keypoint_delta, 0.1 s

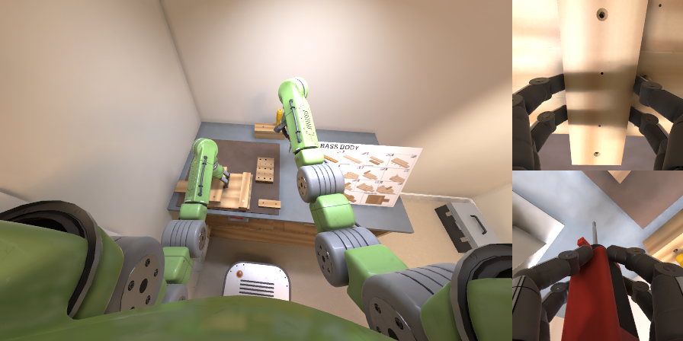R 166 563 561, 19 96 19, -60 -4 80, 11, tips 20 -11 144, 18 16 145, -18 26 146, -18 -22 145. L -187 732 408, 0 100 0, -100 0 7, 57, tips 19 37 146, 18 -35 146, -18 -35 146, -18 37 146. Base. Camera 793, 0 84 55, 100 0 0

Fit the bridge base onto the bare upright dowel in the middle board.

R500499500493500508507501490t496524485i506460474m506456476r506544473 L495500501513499499484500500t500467489i500548479m500547480r500451479 B500500500
